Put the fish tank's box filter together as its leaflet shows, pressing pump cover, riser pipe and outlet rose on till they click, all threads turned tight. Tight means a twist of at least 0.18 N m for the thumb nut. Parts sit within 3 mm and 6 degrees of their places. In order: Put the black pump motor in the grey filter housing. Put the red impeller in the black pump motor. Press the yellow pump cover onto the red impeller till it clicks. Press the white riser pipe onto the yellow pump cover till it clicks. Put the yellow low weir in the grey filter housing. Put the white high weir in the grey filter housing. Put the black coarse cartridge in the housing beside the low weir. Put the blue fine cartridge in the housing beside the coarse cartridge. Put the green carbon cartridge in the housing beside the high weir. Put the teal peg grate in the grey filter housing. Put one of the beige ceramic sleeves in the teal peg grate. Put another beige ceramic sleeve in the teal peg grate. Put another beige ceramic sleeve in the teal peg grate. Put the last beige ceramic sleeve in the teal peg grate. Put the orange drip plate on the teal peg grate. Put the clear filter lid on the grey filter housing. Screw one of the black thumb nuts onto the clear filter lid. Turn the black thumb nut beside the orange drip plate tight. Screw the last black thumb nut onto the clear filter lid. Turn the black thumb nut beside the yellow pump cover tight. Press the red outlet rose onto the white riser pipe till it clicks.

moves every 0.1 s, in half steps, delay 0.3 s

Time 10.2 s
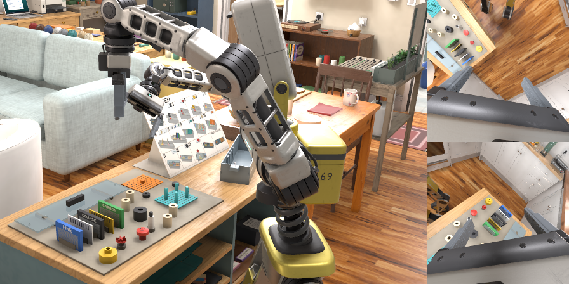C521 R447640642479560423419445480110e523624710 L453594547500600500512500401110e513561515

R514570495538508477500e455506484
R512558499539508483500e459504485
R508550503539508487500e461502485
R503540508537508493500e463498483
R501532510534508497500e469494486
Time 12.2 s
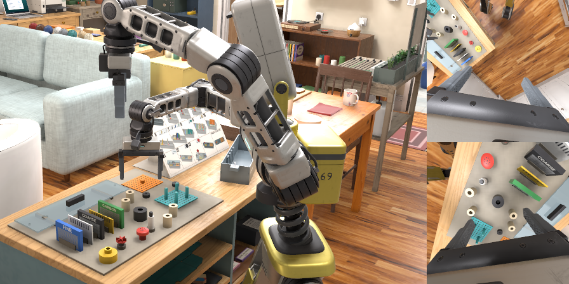C521 R452683643500600500401500484091e497626699 L454594544500600500512500401110e514561513

R500570502500506500492 L537500411
R500554500 L535500416e531522432
R500536500500502502500 L528500426e525524442
R500518502 L520500443
R500508502 L515500461
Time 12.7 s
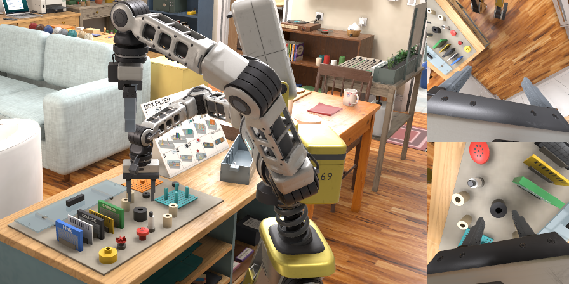C521 R452701643501600500401501489060e496632698 L462594524500600500512500401110e522565493

L507500483
L502500494
hold
hold
hold
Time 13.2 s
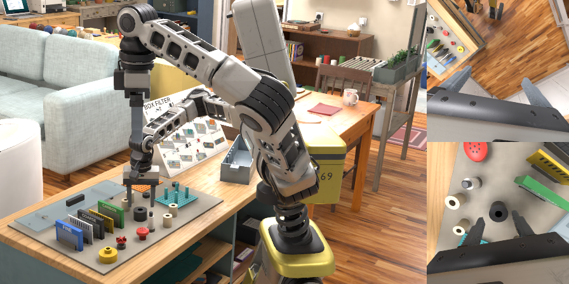C521 R452706643500600500401500490060e496633698 L467594511500600500512500401110e527569483

R498512496
R496526494
R498532496
R500528498
R500522500
R500516500
hold
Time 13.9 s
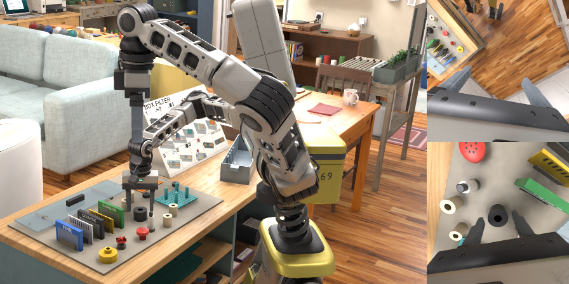C521 R452710642500600500401500490060e495635697 L467594511500600500512500401110e527569483

R500502500
R500500500500502500460
R500500500500502500460
R500500500500500500460
R500500500500498500490
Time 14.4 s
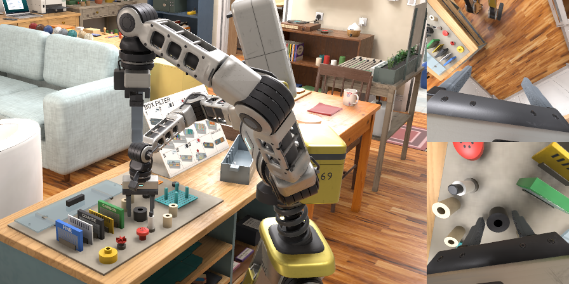C521 R452714642500600500401500490060e494637696 L467594511500600500512500401110e527569483

R500500500500500500490
R500500500500500500490
hold
hold
hold
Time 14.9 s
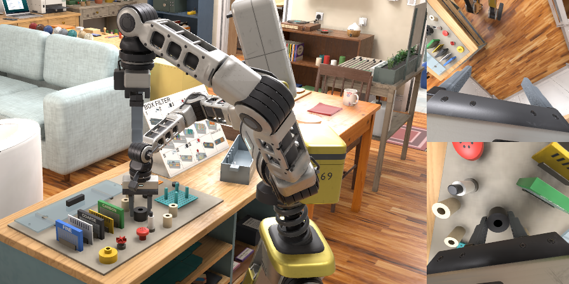C521 R452714642500600500400500490043e494637696 L467594511500600500512500401110e527569483

hold
R500478500
R502452502
R511430513
R526420528500502500500
R546434552500504500500
R563458571500504498500
R572478580500504498500
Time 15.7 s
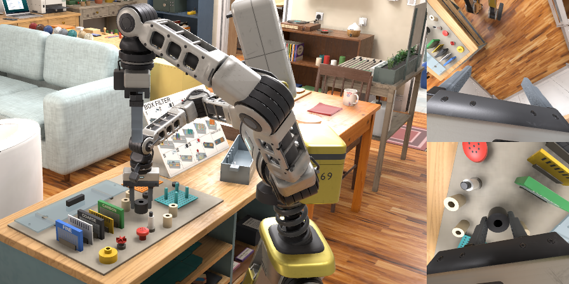C521 R453705643500600500401500490043e497633698 L467594511500600500512500401110e527569483

R574488582500504498500
R574492582500504500500
R574492582500504500500e621476513
R576492582500504498500e622480501
R574492582500506498500
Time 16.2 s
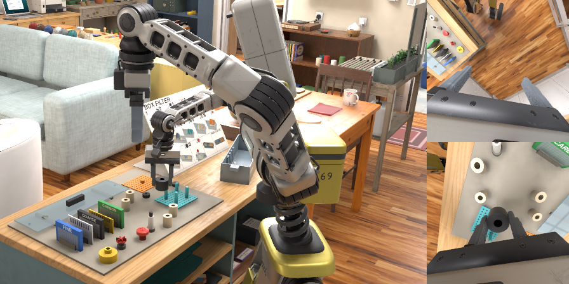C521 R470694662500600500400500494043e522626709 L467594511500600500512500401110e527569483

R574492582
R574492582502504500500
R574492582502506500500e603482464
R576492584e591488459
R576492584500504498500e579486458
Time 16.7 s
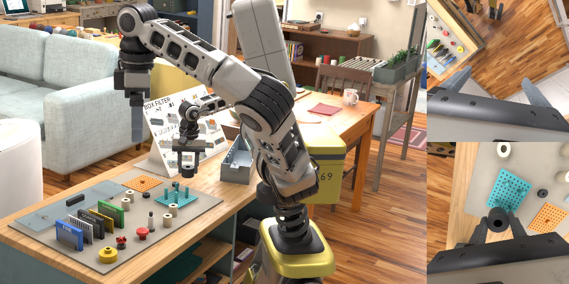C521 R490692685500600500400500498043e555619709 L467594511500600500512500401110e527569483

R574492582500506498500e563486461
R574492582e551490464
R574492584500504500500e543494467
R574496582500504500500e536498471
R572504580502504500500e526504478
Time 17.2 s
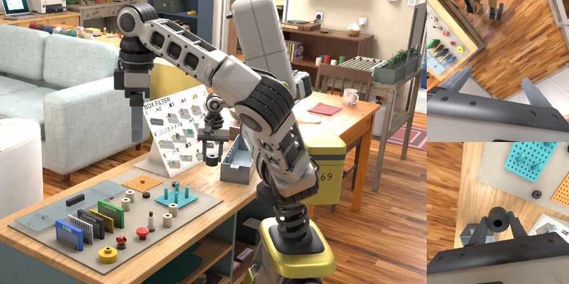C521 R510690707500600500400500503043e579615698 L467594511500600500512500401110e527569483

R563532571e513514491
R552560558e502524502
R529578534
R509582511e474510522
R498564500e479500518
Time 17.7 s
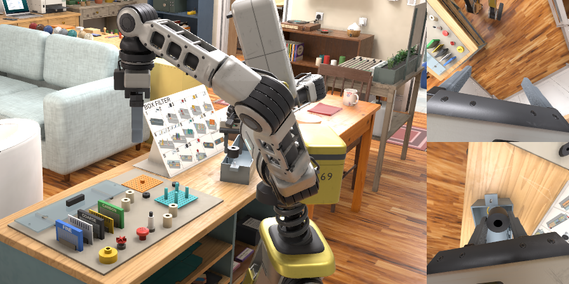C521 R530692729500600500400500506043e587616692 L467594511500600500512500401110e527569483

R500538500
R500518500
R500510498
hold
hold
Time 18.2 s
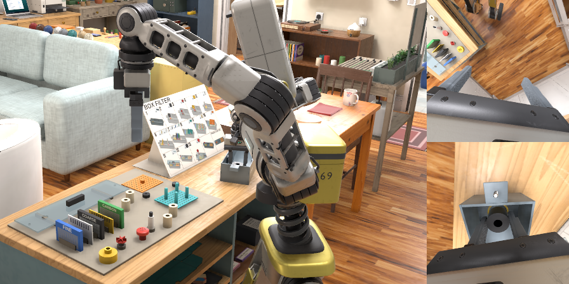C521 R533709733500600500400500506043e584619695 L467594511500600500512500401110e527568483

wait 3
R498500500
R498504500498500500500
R498508500
R500508500
R500508500
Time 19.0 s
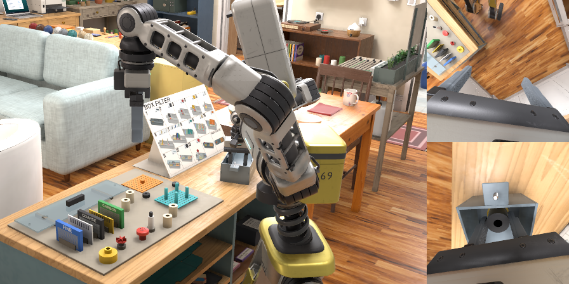C521 R533711733500600500400500506043e583620696 L467594511500600500512500401110e527569483

R500508500
R500508500
R500508500
R500506500
hold
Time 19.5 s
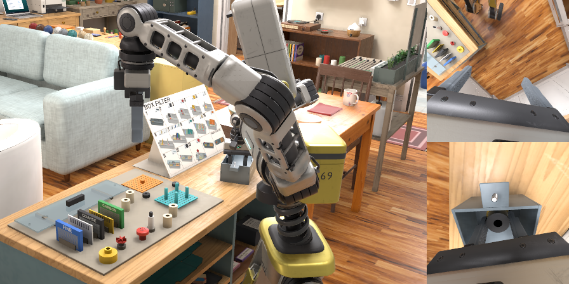C521 R533714733500600499400500506043e582621696 L467594511500600500512500401110e527569483

hold
R500502500500500500510
hold
hold
hold
hold
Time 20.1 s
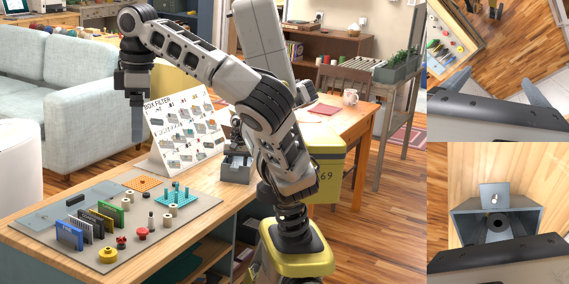C521 R533715733500600500400500506043e582621697 L467594511500600500512500401110e527569483

hold
R500474500
R498444500
R496420494e517472483
R489410485
R467422463
R444446442
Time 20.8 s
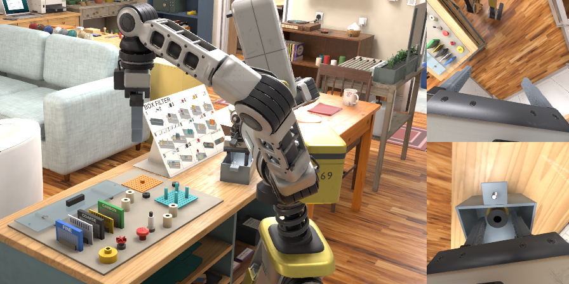C521 R533709733500600500400500506053e583618696 L467594511500600500512500401110e527569483

R431472426e483488511
R428490420500502500497e472498520
R424500420e462504529
R424502420e451504534
R424500420e447508536
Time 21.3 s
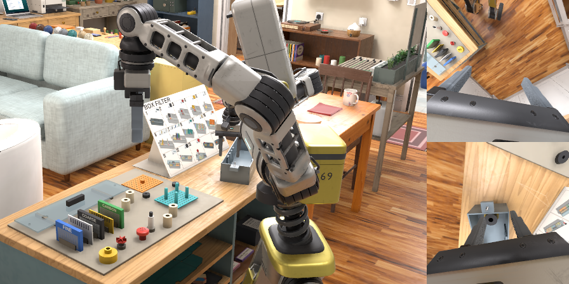C521 R522692722500600500400500506053e584611694 L467594511500600500512500401110e527569483

R426500418498500500500e439516537
R428500418e427518538
R428502416498500500497e417524536
R430502414
R435502413
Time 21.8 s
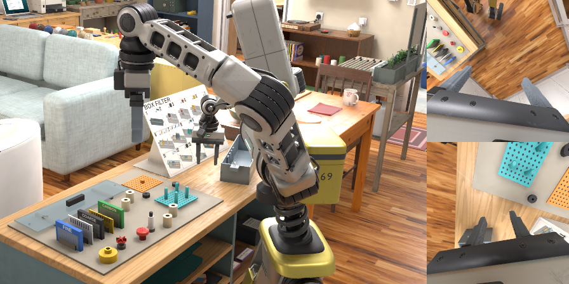C521 R504691702500600500400500507050e570613703 L467594511500600500512500401110e527569483

R435498411
R439500409
R441502407
R443502407500502502500
R445500405e383528479
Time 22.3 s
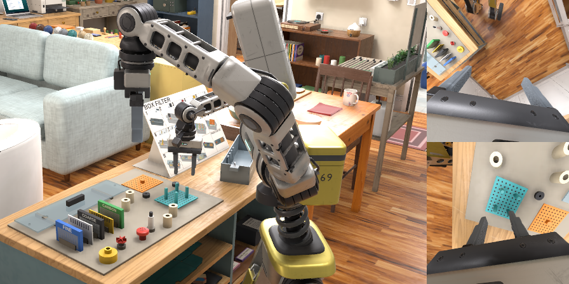C521 R485692678501600500400501507047e544620711 L467594511500600500512500401110e527569483

R449500402e382524465
R449500402e387524455
R451502402e392526443
R454500400e399522436
R454500400500500500500e405518428
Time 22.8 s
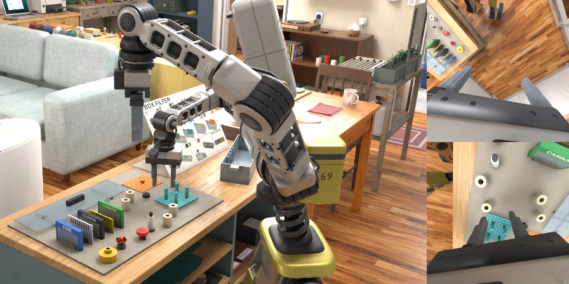C521 R468692650500600500400500507047e512628706 L467594511500600500512500401110e527569483

R453500402e414516421
R453502402e424514418
R453506402e431510410
R453514404
R462536421
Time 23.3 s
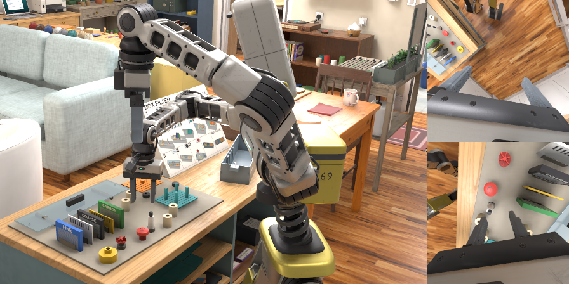C521 R455692622501600500400501508047e484634688 L467594511500600500512500401110e527569483

R472558444
R484556471
R495542490
R500526500
R500514500
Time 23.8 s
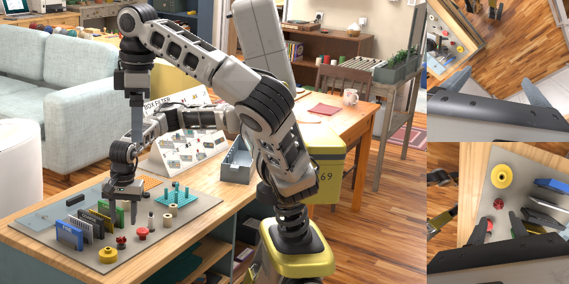C521 R444700600501600501400501508047e471639666 L467594511500600500512500401110e527569483

hold
hold
hold
hold
hold
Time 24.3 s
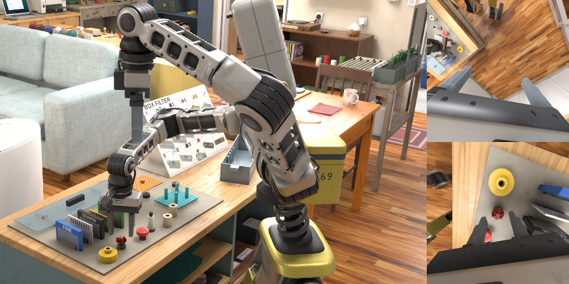C521 R444706598500600500400500508047e471642664 L467594511500600500512500401110e527569483

R500514500
R500526500500502500500
R500526500
R500518500
R500510500
R500504500
